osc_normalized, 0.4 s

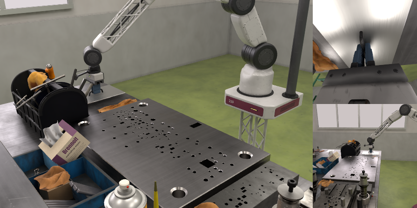R 870 -394 42, 0 0 -100, 0 -100 0, 7. Camera 1603 1054 632, -57 -72 -39, -78 62 -2

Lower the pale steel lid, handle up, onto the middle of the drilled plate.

[-0.004, 0.259, 0.386, 0.000, 0.000, 0.000, 0.97]
